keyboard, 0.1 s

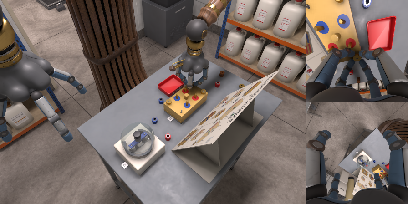R -309 444 339, 0 100 0, 72 0 69, 195, tips 0 -110 179, 109 0 179, 0 109 179, -109 0 179. L 149 733 711, 2 100 1, -97 1 25, 25, tips 0 22 179, 22 -1 179, 0 -23 179, -23 0 178. Base. Camera 816, -4 78 63, 100 5 0

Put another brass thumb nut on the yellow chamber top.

L> r3
